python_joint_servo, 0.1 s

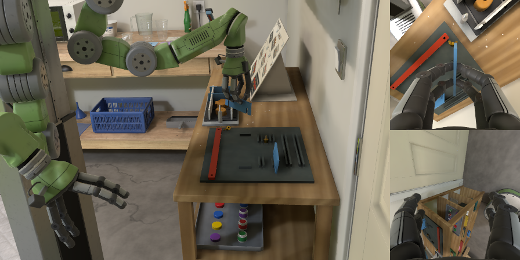R joints 56 -20 5 140 162 145 -118, 335 -313 129, 56 22 -80, -73 -32 -60, 126, tips 18 -74 147, 18 74 147, -18 74 147, -18 -74 147. L joints 30 -29 87 55 124 143 -21, 418 387 138, 4 1 -100, 42 90 3, 0, tips 18 7 146, 18 -8 146, -18 -8 146, -18 7 146. Torso joints 784. Base. Camera 827 -863 640, -38 82 -42, 92 39 -6
right.servo_j([0.984, -0.348, 0.094, 2.450, 2.819, 2.526, -2.056])
right.gripper.move(0.126)
right.move_thumb(0.018, -0.074, 0.147)
right.move_index(0.018, 0.074, 0.147)
right.move_middle(-0.018, 0.074, 0.147)
right.move_ring(-0.018, -0.074, 0.147)
left.servo_j([0.516, -0.498, 1.513, 0.954, 2.160, 2.503, -0.369])
left.gripper.move(0.000)
left.move_thumb(0.018, 0.007, 0.146)
left.move_index(0.018, -0.008, 0.146)
left.move_middle(-0.018, -0.008, 0.146)
left.move_ring(-0.018, 0.007, 0.146)
torso.move(0.784)
base.move(0.000, 0.000, 0.000)

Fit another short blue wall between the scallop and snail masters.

right.servo_j([0.983, -0.348, 0.094, 2.450, 2.819, 2.524, -2.055])
left.servo_j([0.651, -0.498, 1.492, 0.982, 2.144, 2.518, -0.291])
left.move_thumb(0.018, -0.010, 0.137)
left.move_index(0.018, 0.017, 0.132)
left.move_middle(-0.018, 0.017, 0.132)
left.move_ring(-0.018, -0.016, 0.133)
